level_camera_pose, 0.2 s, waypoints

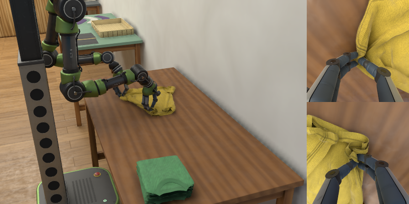R -38 849 1698, 0 100 -1, -73 -1 -68, 0, tips 0 -7 146, 12 6 148, -12 6 147. L -214 855 1910, 0 100 0, 93 0 -37, 0, tips 0 8 147, 12 -8 148, -12 -7 148. Base. Camera 876, -1 43 90, 100 3 0
R491712674500600499427499432000t500500500i500500500m500500500 L447714728500600500593500463000t500500500i500500500m500500500 B500500500

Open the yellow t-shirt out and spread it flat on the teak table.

R489711674500600500427500432000t500517491i500486493m500488494 L446713728t500483492i500514494m500512495
